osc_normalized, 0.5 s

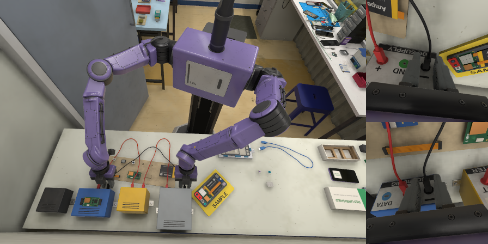R 655 -263 55, 29 10 -95, -35 94 0, 27. L 531 70 55, 37 14 -92, -35 94 0, 27. Base. Camera 708 92 931, -49 -16 -86, -37 93 4

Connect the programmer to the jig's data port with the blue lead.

[-0.150, -0.001, 0.265, -0.001, 0.000, 0.077, 0.43, -0.109, -0.045, 0.220, -0.002, 0.008, -0.042, 0.43, 0.000, 0.000, 0.000]
